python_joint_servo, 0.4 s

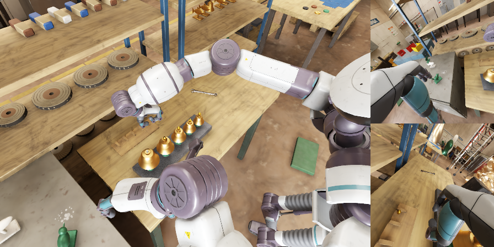R joints 125 8 -118 58 -74 109 -11, 825 -82 119, -1 0 -100, -57 -82 1, 12, tips 24 35 133, 26 81 135, 9 54 92. L joints 107 75 -43 123 75 -102 54, 594 399 437, 0 -1 -100, -97 -24 0, 119, tips 21 14 152, 30 -130 154, 6 -130 154. Torso joints 435. Base. Camera 445 544 992, 20 -61 -77, -94 -34 3
right.servo_j([2.189, 0.138, -2.068, 1.006, -1.298, 1.895, -0.197])
right.gripper.move(0.012)
right.move_thumb(0.024, 0.035, 0.133)
right.move_index(0.026, 0.081, 0.135)
right.move_middle(0.009, 0.054, 0.092)
left.servo_j([1.872, 1.301, -0.756, 2.145, 1.313, -1.789, 0.935])
left.gripper.move(0.119)
left.move_thumb(0.021, 0.014, 0.152)
left.move_index(0.030, -0.130, 0.154)
left.move_middle(0.006, -0.130, 0.154)
torso.move(0.435)
base.move(0.000, 0.000, 0.000)

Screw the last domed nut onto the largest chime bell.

right.servo_j([2.217, 0.196, -2.138, 1.178, -1.576, 1.687, -0.598])
right.move_thumb(0.025, 0.035, 0.133)
right.move_middle(0.009, 0.054, 0.093)
